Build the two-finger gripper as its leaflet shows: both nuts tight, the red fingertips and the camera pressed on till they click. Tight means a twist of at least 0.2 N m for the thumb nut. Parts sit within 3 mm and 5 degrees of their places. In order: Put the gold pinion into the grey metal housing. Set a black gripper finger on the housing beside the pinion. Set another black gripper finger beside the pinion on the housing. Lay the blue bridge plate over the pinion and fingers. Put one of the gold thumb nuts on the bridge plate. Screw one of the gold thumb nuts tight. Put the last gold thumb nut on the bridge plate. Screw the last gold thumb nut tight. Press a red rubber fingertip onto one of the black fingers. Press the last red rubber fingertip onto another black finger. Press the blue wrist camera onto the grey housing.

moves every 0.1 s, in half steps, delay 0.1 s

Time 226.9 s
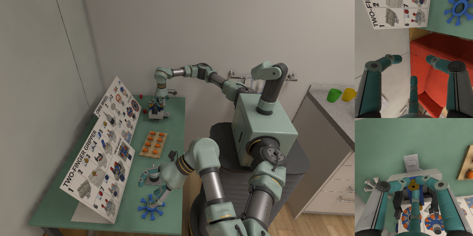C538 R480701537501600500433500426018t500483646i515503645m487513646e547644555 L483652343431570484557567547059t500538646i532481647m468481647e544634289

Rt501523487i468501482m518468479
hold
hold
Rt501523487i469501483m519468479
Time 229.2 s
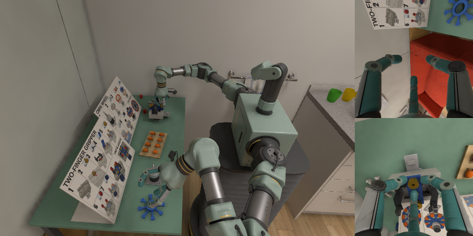C538 R480698536501600500433500425034t500475646i521512646m479513646e547642555 L483652343431570484557567547059t500538646i532481647m468481647e544634289

R502452498500476500500
R502454498500472500500
R502462498500466500500
R502470498500460500500
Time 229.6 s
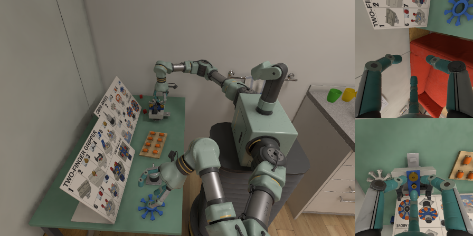C538 R479690536501600500444500417034t500475646i522512646m478513646e547638555 L483652343431570484557567547059t500538646i532481647m468481647e544634289

R502476498500454500500
R504478496500450500500
R504474494500438500500
R506470494500422500500
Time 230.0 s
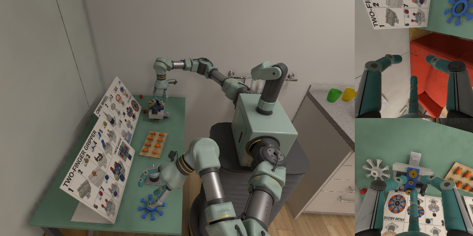C538 R479685536501600500468500405034t500475646i522512646m478513646e547635555 L483652343431570484557567547059t500538646i532481647m468481647e544634289

R505468492500412500500
R505468490498408500500
R505472488498408500500
R507476485498406500500
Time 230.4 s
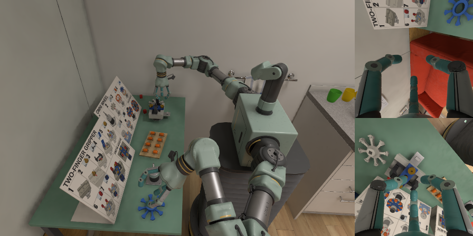C538 R480681535501600500512500401034t500475646i522512646m478513646e547630554 L483652343431570484557567547059t500538646i532481647m468481647e544634289

R509480481500406500500
R511482479500406500500
R510486477500408500500
R510488477500408500500
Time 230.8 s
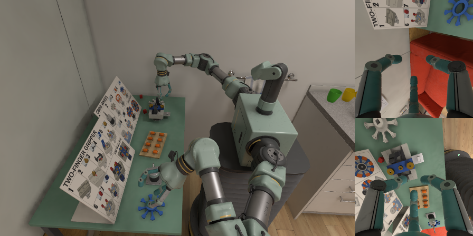C538 R481677532501600500570499429034t500475646i522512646m478513646e547627554 L483652343431570484557567547059t500538646i532481647m468481647e544634289

R510490477500408500500
R510490477498406500500
R510492477498406500500
R510494475498408500500
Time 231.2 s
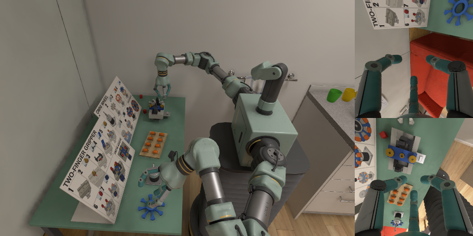C538 R482675528501600500598499479034t500475646i522512646m478513646e547624553 L483652343431570484557567547059t500538646i532481647m468481647e544634289

R510494475500408502500
R510496477500408500500
R512496477500406500500
R510496477500408500500
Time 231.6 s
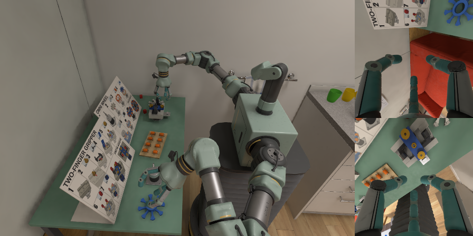C538 R484675524501600500593499536034t500475646i522512646m478513646e548622553 L483652343431570484557567547059t500538646i532481647m468481647e544634289

R510496475498408500500
R510498475498408500500
R512498475500406500500
R512498475500406500500
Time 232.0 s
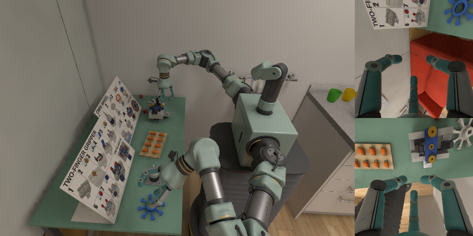C538 R485675520501600500564499577034t500475646i522512646m478513646e547621552 L483652343431570484557567547059t500538646i532481647m468481647e544634289

R510496477500408500500
R510496475498408500500
R512496475498408500500
R512498473500406500500
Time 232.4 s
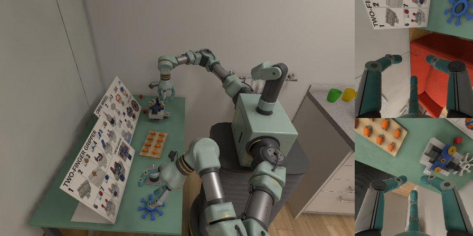C538 R487674515501600500504500600034t500475646i522512646m478513646e547619551 L483652343431570484557567547059t500538646i532481647m468481647e544634289

R512498473500408500500
R514498469500408500500
R514498469500408500500
R514496467500408500500
